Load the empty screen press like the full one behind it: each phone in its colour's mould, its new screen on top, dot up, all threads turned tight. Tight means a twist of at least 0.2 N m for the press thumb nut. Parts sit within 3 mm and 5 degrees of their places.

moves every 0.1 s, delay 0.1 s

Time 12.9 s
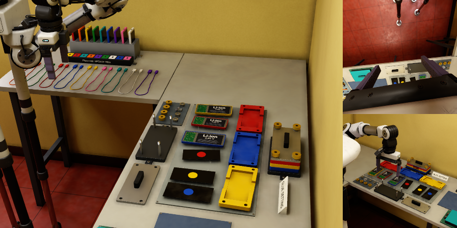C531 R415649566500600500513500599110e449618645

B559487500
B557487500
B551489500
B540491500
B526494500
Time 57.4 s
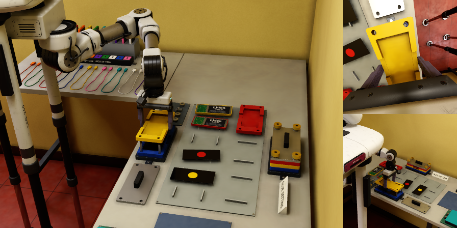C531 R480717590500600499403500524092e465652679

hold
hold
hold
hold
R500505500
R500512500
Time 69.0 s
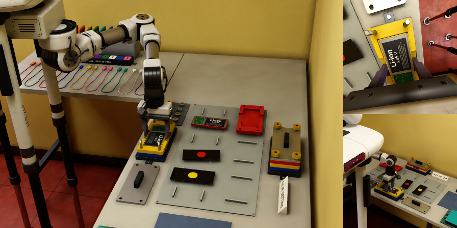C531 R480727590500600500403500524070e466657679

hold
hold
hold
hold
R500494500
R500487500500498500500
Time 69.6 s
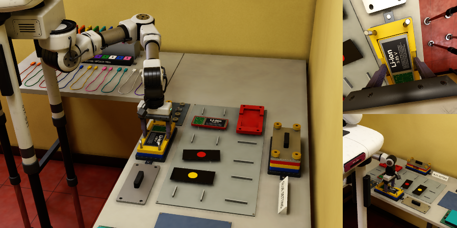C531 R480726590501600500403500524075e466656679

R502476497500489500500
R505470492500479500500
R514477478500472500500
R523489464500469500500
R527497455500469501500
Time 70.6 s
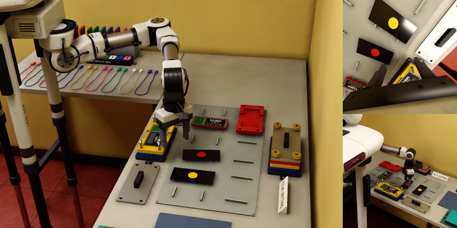C531 R499715557499600501423500437075e485652646

R527508457500467499500
R524516462499466499500
R517527473499468500500
R510532485500472500500
R504528494500481499500
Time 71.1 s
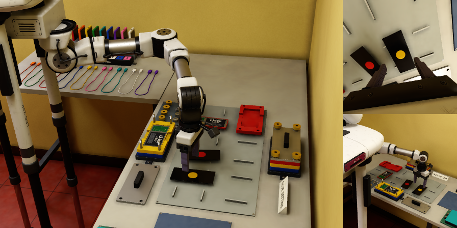C531 R509725540499600500469500405075e489657628

R501518499500490499500
R500509500
hold
hold
hold
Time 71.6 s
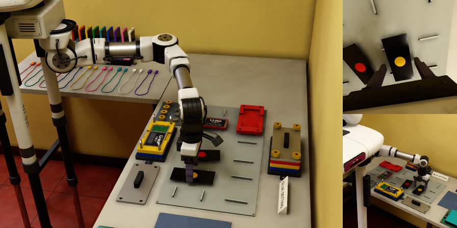C531 R509730540500600500477500403075e489659627

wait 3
R501503500
R501507499499500500500
R501508499
R500506500
hold
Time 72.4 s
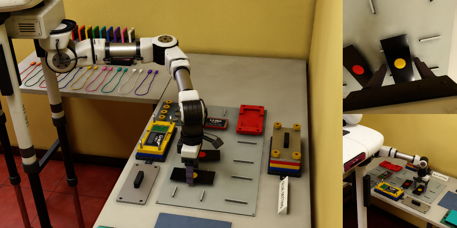C531 R509732540500600500477500403075e489660627

R500501500
hold
R500500500500500500479
hold
hold
hold
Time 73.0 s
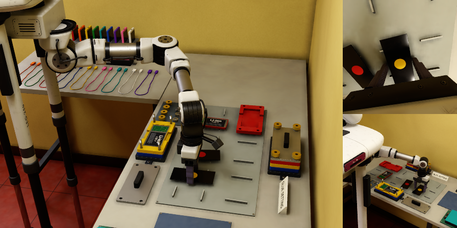C531 R509733540500600500477500403061e489660627

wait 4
R500494500
R500487500500502500500
R500476501501509500500
R498468504501517500500
R491467515501526501500
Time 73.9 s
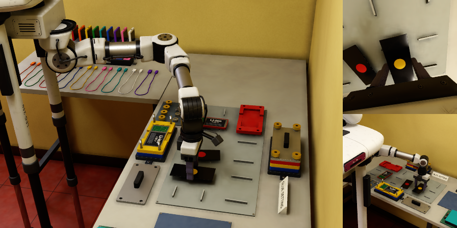C531 R509726540500600500469500405061e489656628

R483473528501531501500
R477483538501532501500
R474490542501531501500e489497542
R473494544501530502500
R472495545501530502500
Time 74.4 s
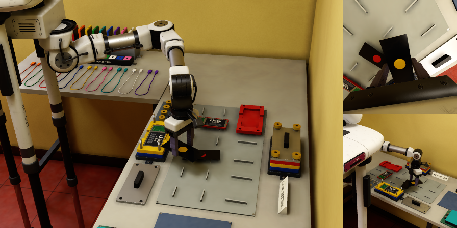C531 R499715556499600502425501434061e484651647

R472494545500530502500
R472494545500530502500
R472494545501529502500
R473496544501529502500
R476502539500530502500
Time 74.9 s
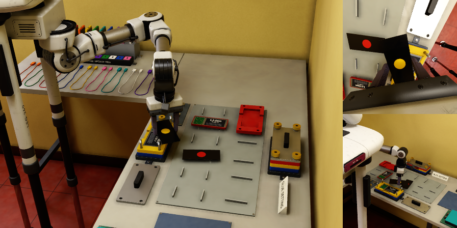C531 R485712580498600503402499482061e473650670

R479510532500530502500
R488520519500524502500
R496527507500515502500
R500525501500507501500
R500517500
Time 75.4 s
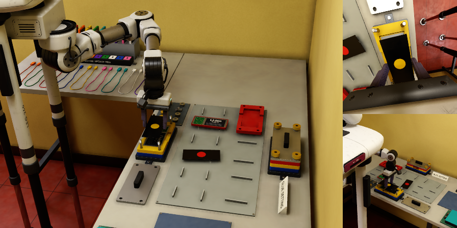C531 R479721591496600504403495523061e467655678

R499508500e502508499
R500503499
hold
hold
hold
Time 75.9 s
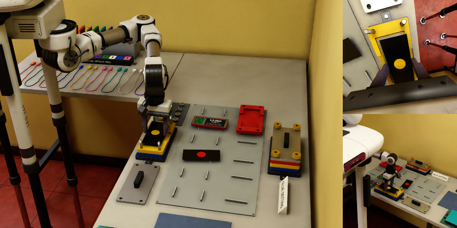C531 R479724591496600504403496523061e467657678

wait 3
R501501500500500500490
R502503499
R502503499
R502503498
R502502497
R502501496
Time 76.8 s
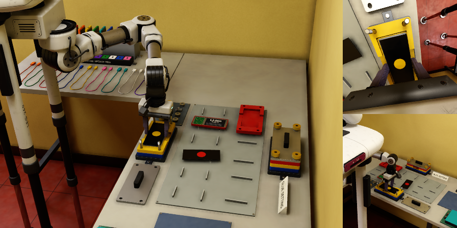C531 R480725590496600504403496523061e467658677

R502500496500499499500
R501501498499499498500
R500501500499500497500
R499501500499500497500
R499501500499500498500
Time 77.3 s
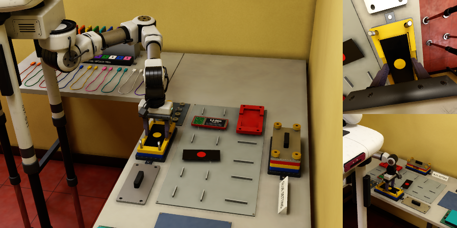C531 R480725589500600503403499523061e467658677

R500500500499500499510
R500500500500500500509
hold
hold
hold
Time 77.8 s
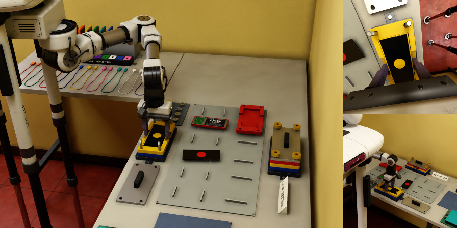C531 R480726589501600502403500523070e467658677

hold
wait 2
R500494500
R502488501500500500534
R512484505
R525484510
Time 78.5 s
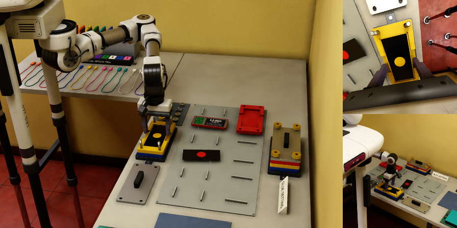C531 R482721590501600502403500523070e467656678

R538490514
R547496517
R551499519499500500500
R551500520
R551500519
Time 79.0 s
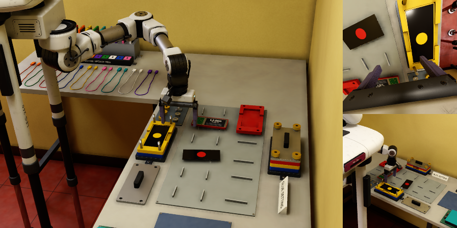C531 R505719599500600501403500523104e465654679

R551500519e506505494
R551500519
R551501519
R551501519
R551500519500500499500
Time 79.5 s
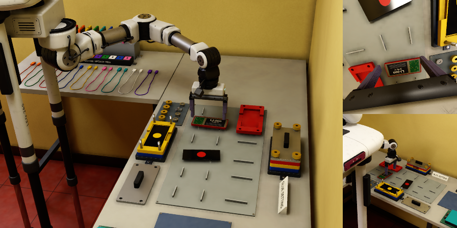C531 R531719609500600501403499523104e470656674

R552500519
R552500519
R551500519
R550502519
R543510516499499499500
